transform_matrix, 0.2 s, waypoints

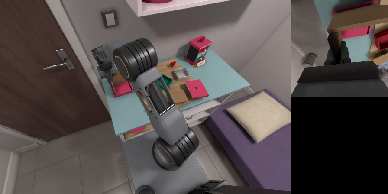R 557 157 941, 1 0 -100, -1 -100 0, 12. Base. Camera 4 140 1511, 52 -20 -83, -37 -93 0
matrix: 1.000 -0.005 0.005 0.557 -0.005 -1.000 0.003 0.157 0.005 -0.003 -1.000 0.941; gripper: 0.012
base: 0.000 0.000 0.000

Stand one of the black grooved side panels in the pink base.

matrix: 1.000 0.006 0.003 0.557 0.006 -1.000 -0.001 0.157 0.003 0.001 -1.000 0.929; gripper: 0.009
